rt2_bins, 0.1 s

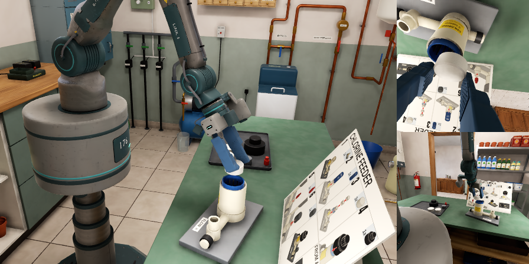R 583 -196 966, 55 -22 -81, 38 92 0, 48. Camera 576 -982 1386, -13 91 -40, 99 16 3

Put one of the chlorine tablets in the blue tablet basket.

0 127 126 128 128 128 128 144
